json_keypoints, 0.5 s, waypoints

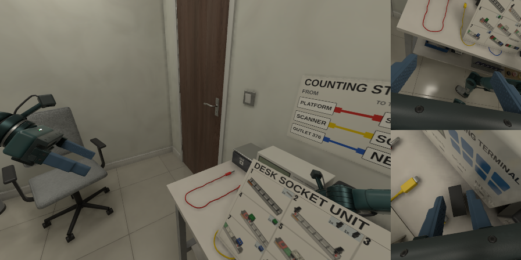R 509 -427 64, 61 -4 -79, -5 -100 1, 32. L 455 225 342, 15 -74 -66, -89 -40 24, 110. Base. Camera 121 -8 564, 91 -8 -41, -9 -100 0
{"right": {"points": [436.3, -422.9, 158.7, 510.5, -401.3, 63.4, 508.1, -453.2, 63.8]}, "left": {"points": [436.7, 312.9, 421.5, 397.4, 198.7, 357.9, 512.4, 250.5, 326.6]}, "base": [0.0, 0.0, 0.000]}

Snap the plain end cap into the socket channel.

{"right": {"points": [439.0, -423.5, 142.6, 513.0, -401.2, 47.2, 511.0, -453.1, 47.7]}, "left": {"points": [436.9, 312.8, 421.4, 397.6, 198.7, 357.9, 512.6, 250.5, 326.5]}, "base": [0.1, 0.0, 0.000]}
